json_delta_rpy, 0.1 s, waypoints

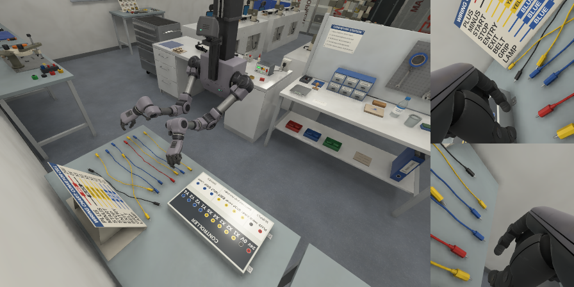R 680 -236 110, 6 -40 -91, 97 -20 15, 11, tips 15 28 124, 22 65 125, 5 43 74, -11 40 66, -27 38 60. L 681 237 112, 7 40 -91, -97 -19 -16, 11, tips 15 -28 124, 22 -64 125, 5 -44 74, -11 -40 66, -27 -38 60. Base. Camera 1112 803 936, -59 -43 -68, -63 77 6

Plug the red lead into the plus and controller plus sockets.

{"right": {"position": {"x": 25.9, "y": 3.3, "z": -31.3}, "rotation": {"roll": -13.5, "pitch": -0.5, "yaw": 0.5}, "grip": 0.12, "thumb": {"thumb_x": 0.1, "thumb_y": -0.2, "thumb_z": 0.0}, "index": {"index_x": -0.1, "index_y": 0.2, "index_z": 0.0}, "middle": {"middle_x": 0.0, "middle_y": 0.4, "middle_z": 0.4}, "ring": {"ring_x": 0.1, "ring_y": 0.0, "ring_z": 0.1}, "little": {"little_x": 0.3, "little_y": 0.1, "little_z": 0.0}}, "left": {"position": {"x": 25.3, "y": -2.6, "z": -32.5}, "rotation": {"roll": 13.5, "pitch": -0.2, "yaw": 0.0}, "thumb": {"thumb_x": 0.0, "thumb_y": 0.1, "thumb_z": 0.0}, "index": {"index_x": -0.1, "index_y": -0.2, "index_z": 0.0}, "middle": {"middle_x": 0.0, "middle_y": 0.0, "middle_z": -0.4}, "ring": {"ring_x": 0.0, "ring_y": -0.1, "ring_z": -0.4}, "little": {"little_x": 0.3, "little_y": -0.1, "little_z": -0.3}}, "base": {"forward": 0.4, "left": -0.1, "turn_left": 0.0}}
